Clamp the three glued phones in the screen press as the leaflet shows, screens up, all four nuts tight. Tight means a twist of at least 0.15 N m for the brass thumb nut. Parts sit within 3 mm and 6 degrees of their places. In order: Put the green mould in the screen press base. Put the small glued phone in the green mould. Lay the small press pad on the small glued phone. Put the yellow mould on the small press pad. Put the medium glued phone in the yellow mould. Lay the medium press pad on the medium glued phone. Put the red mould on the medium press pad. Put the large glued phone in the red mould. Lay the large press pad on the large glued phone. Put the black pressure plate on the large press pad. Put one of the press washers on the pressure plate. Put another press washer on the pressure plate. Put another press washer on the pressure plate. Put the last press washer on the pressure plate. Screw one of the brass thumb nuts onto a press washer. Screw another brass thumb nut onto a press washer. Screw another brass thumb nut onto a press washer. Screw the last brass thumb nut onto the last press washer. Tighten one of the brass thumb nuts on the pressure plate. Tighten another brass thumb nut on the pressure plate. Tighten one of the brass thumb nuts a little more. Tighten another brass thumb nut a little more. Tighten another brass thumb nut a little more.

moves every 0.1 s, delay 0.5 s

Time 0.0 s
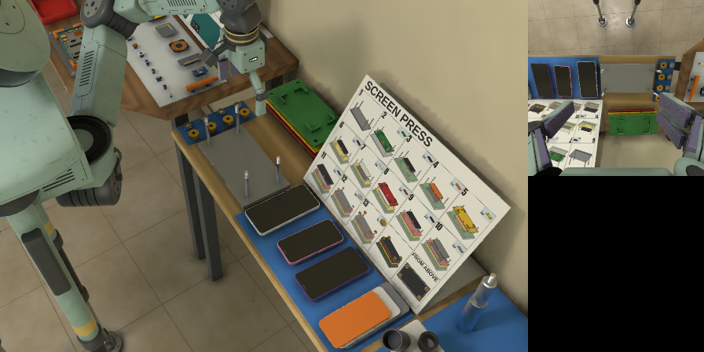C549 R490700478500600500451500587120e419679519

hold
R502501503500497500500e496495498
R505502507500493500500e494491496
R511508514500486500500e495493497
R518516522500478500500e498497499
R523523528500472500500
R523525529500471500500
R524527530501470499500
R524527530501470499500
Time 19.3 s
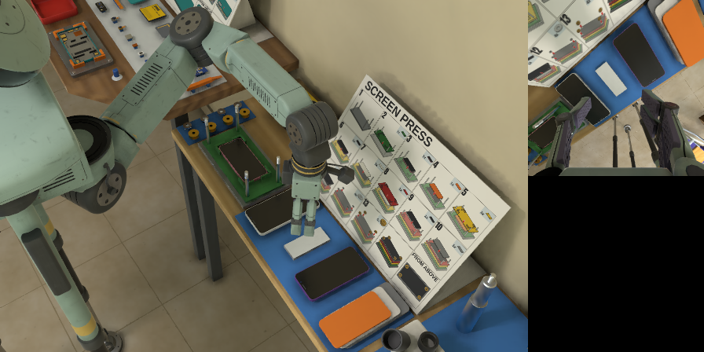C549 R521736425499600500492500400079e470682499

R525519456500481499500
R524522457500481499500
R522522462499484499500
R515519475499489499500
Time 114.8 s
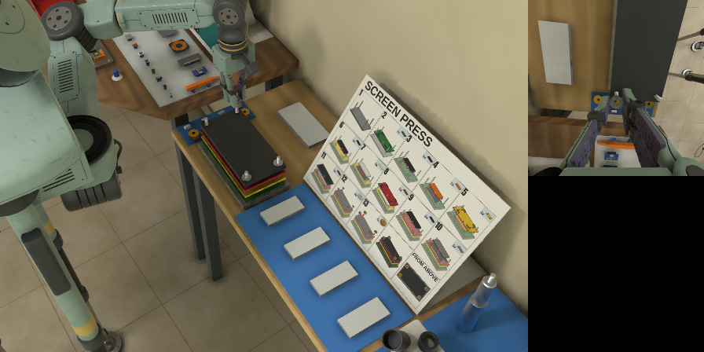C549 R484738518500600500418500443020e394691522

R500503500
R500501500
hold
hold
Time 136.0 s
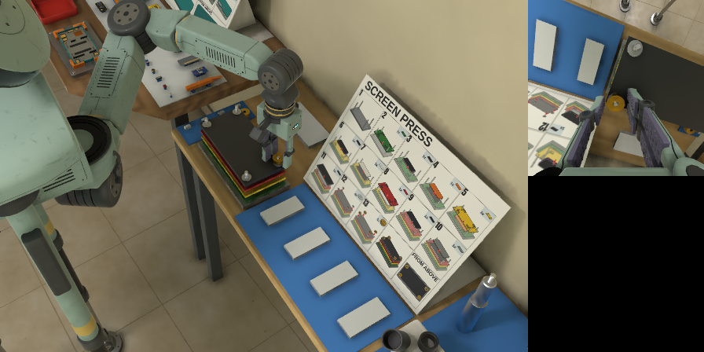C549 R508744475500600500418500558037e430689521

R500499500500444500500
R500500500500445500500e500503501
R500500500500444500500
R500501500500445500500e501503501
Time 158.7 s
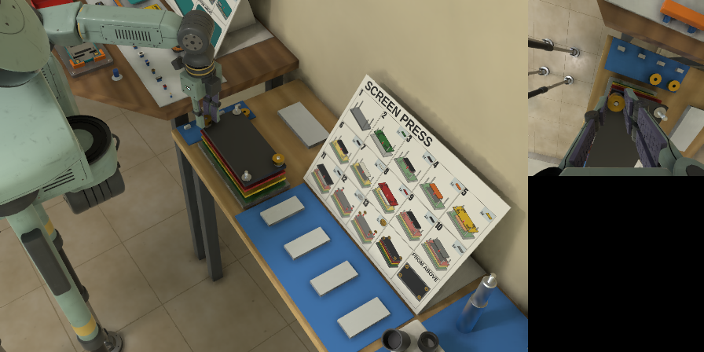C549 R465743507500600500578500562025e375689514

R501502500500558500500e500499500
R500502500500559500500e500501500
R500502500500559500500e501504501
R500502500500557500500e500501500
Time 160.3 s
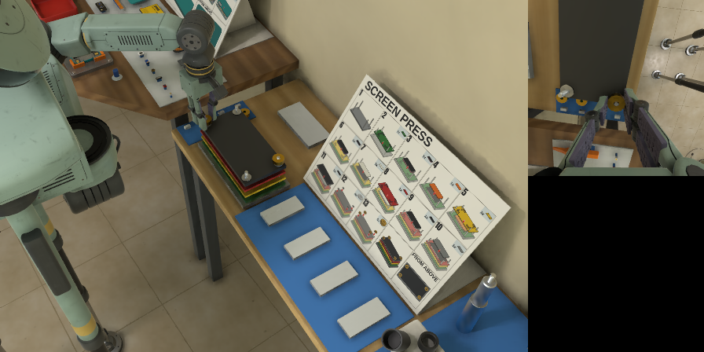C549 R465743507500600500410500455025e376697517

R499501500500555500500e501508502
R499501500500545500500e499499499
R499501500500532500514e498492497
R499501500500507500511
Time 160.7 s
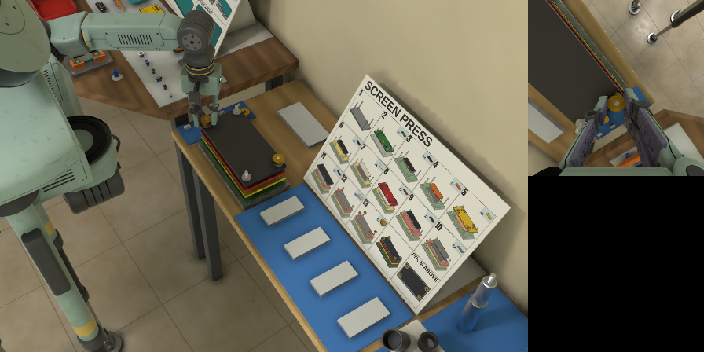C549 R465744507500600500407500536025e376697517

R500501500500484500500
R500500500500463500500
R500500500500450500500
R500499501500445500500e497475491
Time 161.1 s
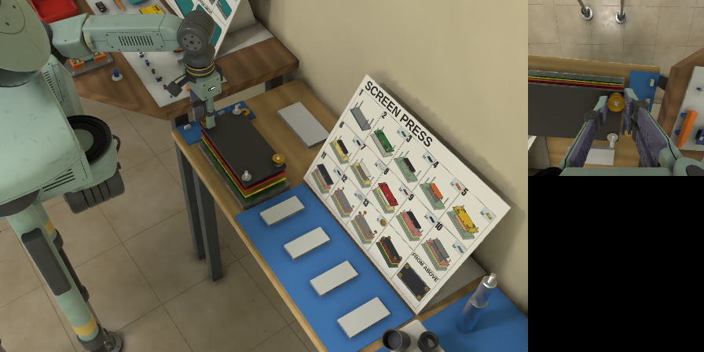C549 R465744507500600500454500589025e376697517

R500499500500445500500
R500500500500445500500
R500500500500445500500e499493497
R500500500500445500500e499500500
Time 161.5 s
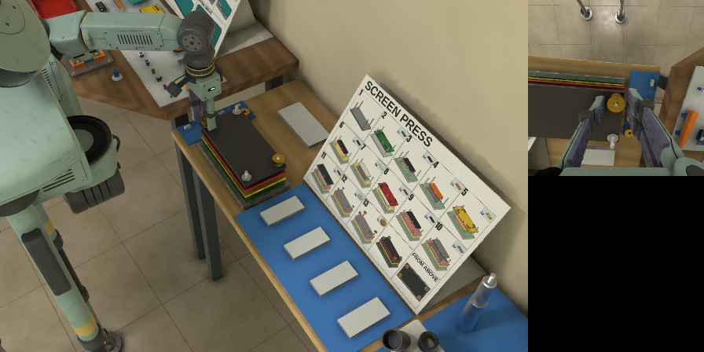C549 R465744507500600500430500571036e375691515

R500500500500445499500e499505501
R500500500500444500500e500500500
R500500500500445500500e500502501
R500500500500444500500e500500500
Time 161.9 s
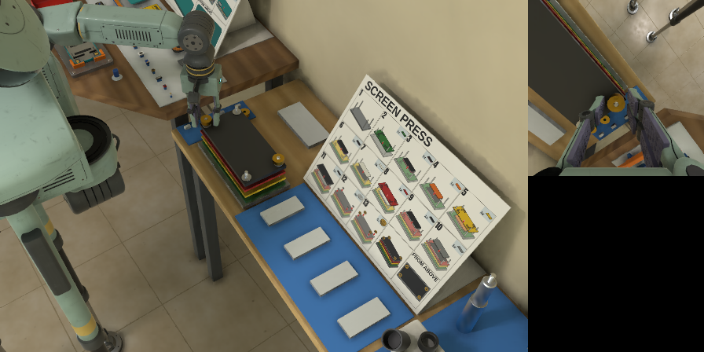C549 R465744507500600500400500499036e375683512

R500500500500444500500e500503501
R500500500500445500500e500498499
R501500500500445500500e500500500
R500500500500445500500e500498499
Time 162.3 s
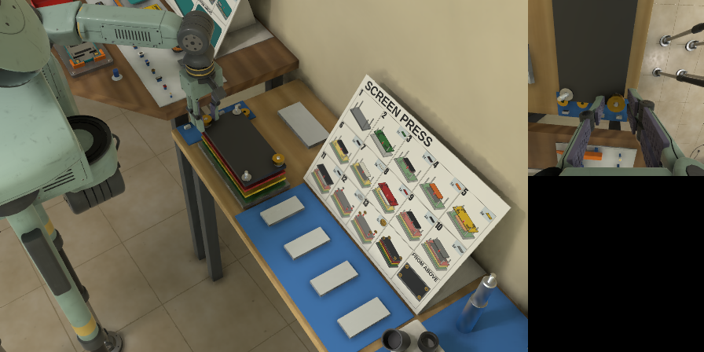C549 R465744507500600500425500434036e375684512

R500500500500444500500e500502501
R500500500500444500500e499499500
R500500500500445500500e500502501
R500500500500444500500e500499499
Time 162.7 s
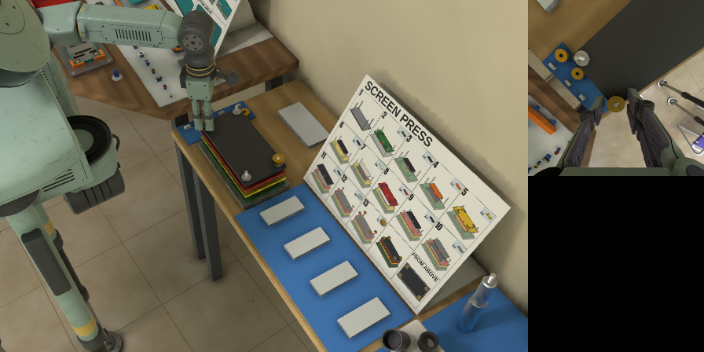C549 R465744507500600500505500400036e375684512

R500500500500445500500e499501500
R500500500500445500500e500500500
R500500500500445500500e500502501
R500500500500446500500e500498499
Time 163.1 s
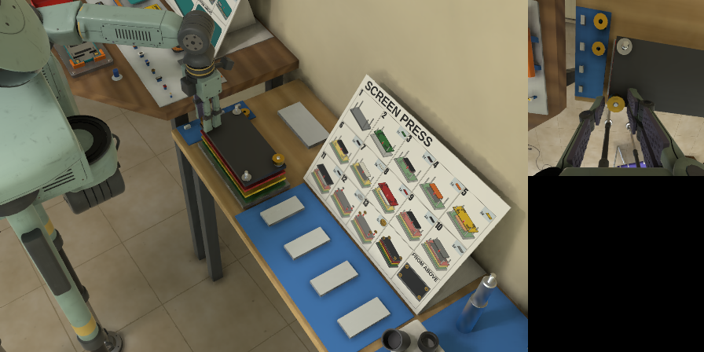C549 R465744507500600500576500435036e375684512

R500500500500446500500e499500500
R499500500500444500500e500494497
R500500500500447500500
R500499500500466500500
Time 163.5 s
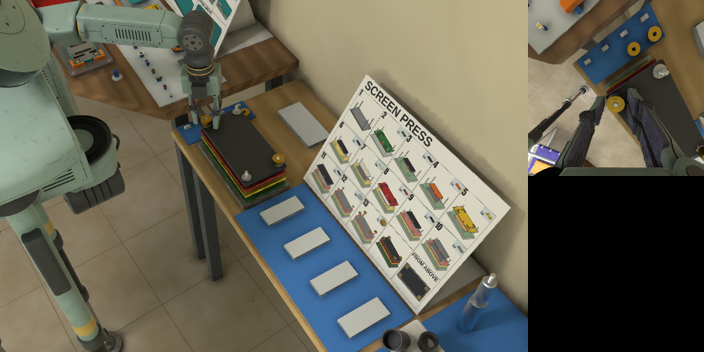C549 R465744507500600500599500511036e375684512

R500499500500487500500
hold
R500500500500500500478
hold
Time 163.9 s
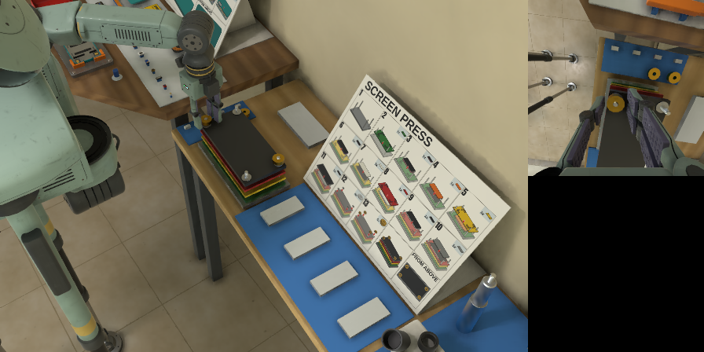C549 R465744507500600500562500578036e375681511

hold
hold
hold
hold
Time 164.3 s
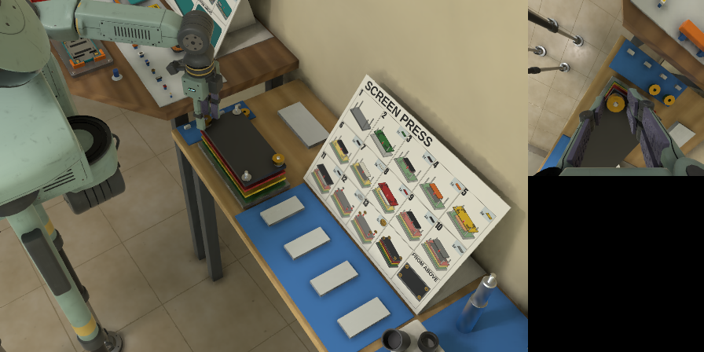C549 R465744507500600500545500589036e375679510

hold
hold
R501500501500523500500
R501500501500547500500
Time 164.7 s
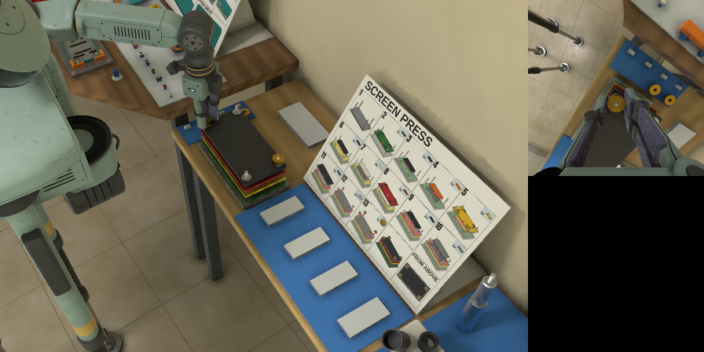C549 R465744507500600500545500589026e375679510

R501500501500557500500e502529513
R501500500500558500500
R501500500500558500500
R500500500500559500500
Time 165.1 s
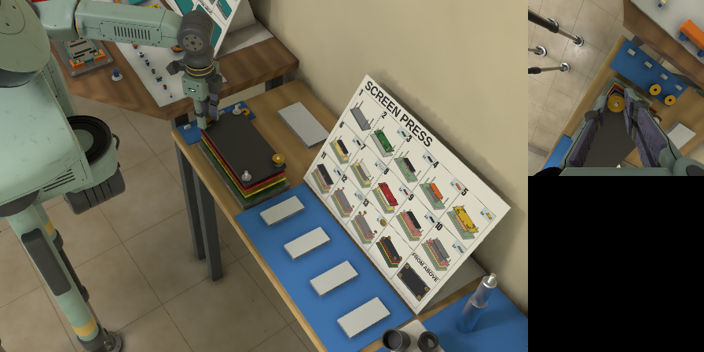C549 R465744507500600500545500589026e375679510

R501500500499559500500
R501500500499558500500e501509503
R501500500500558500500
R501500500500558499500e499502500
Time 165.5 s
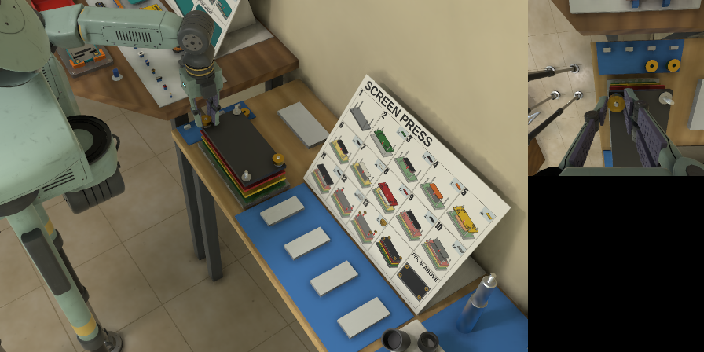C549 R465744507500600500596500527026e376691515

R500500500500557499500e499500499
R500500500500557500500e499501500
R500500500500557500500e499498499
R500500499500558500500
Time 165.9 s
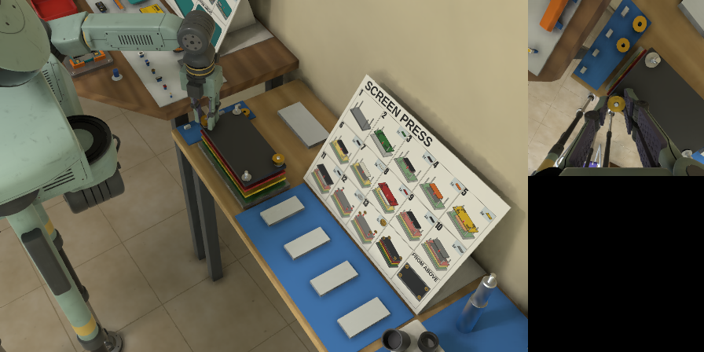C549 R465744507500600500584500445026e377697517

R500500499500557500500e500497499
R500500500500557500500
R500500500500559500500e500497499
R500500500500557500500e501499500
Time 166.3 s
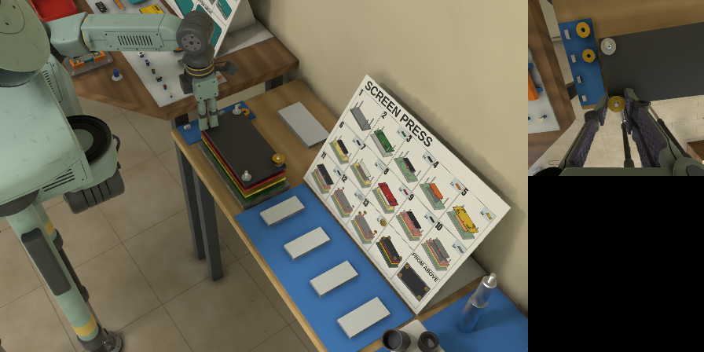C549 R465744507500600500515500401026e376697517

R500500500500558500500e502502501
R500500500500559500500e499500500
R499500500500559500500
R499500500501558500500e500498499
